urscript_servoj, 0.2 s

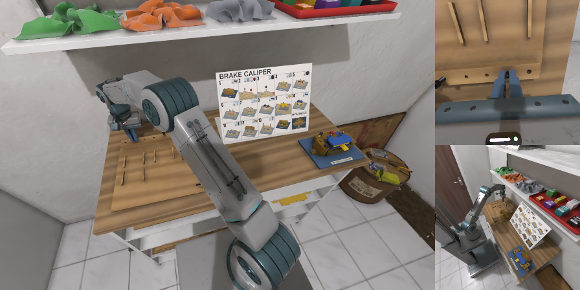R joints -26 48 9 67 -7 66 -143, 607 334 51, 0 0 -100, 3 100 0, 6. Torso joints 461. Base. Head -15 49. Camera -1 130 610, 64 -17 -75, -26 -96 0
servoj([-0.4605, 0.8309, 0.1622, 1.1617, -0.1297, 1.1565, -2.4881])
rq_move(240)
set_torso([0.461])
set_base([0.000, 0.000, 0.0000])
set_head([-0.2658, 0.8477])

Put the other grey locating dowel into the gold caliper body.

servoj([-0.4487, 0.7911, 0.1679, 1.1781, -0.1276, 1.1792, -2.4947])
rq_move(254)
set_base([0.000, 0.000, 0.0002])
set_head([-0.2632, 0.8482])
